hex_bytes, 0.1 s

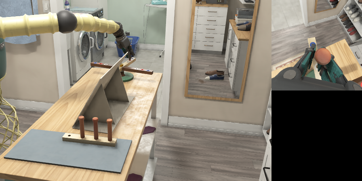R -33 593 1995, 39 86 32, 63 0 -77, 17. Camera 715, 0 40 92, 100 -1 0

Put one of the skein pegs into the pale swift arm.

7FA7F5805800800800FFF
